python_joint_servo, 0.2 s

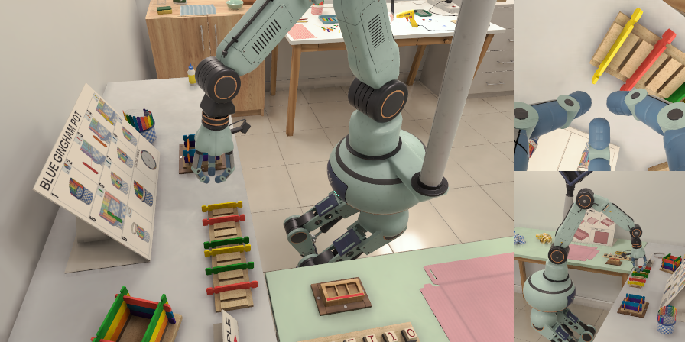R joints -14 11 109 -5 43 -70, 445 107 129, 13 2 -99, 7 100 3, 16, tips 0 -16 147, 14 8 146, -13 8 147. Torso joints 191. Base. Camera 481 720 674, -18 -73 -66, -97 23 1
arm.servo_j([-0.239, 0.193, 1.895, -0.079, 0.744, -1.215])
arm.gripper.move(0.016)
arm.move_thumb(0.000, -0.016, 0.147)
arm.move_index(0.014, 0.008, 0.146)
arm.move_middle(-0.013, 0.008, 0.147)
torso.move(0.191)
base.move(0.000, 0.000, 0.000)

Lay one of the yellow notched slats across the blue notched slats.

arm.servo_j([-0.263, 0.275, 1.863, -0.075, 0.800, -1.193])
arm.move_thumb(0.000, -0.016, 0.146)
arm.move_index(0.013, 0.008, 0.147)
arm.move_middle(-0.014, 0.008, 0.147)
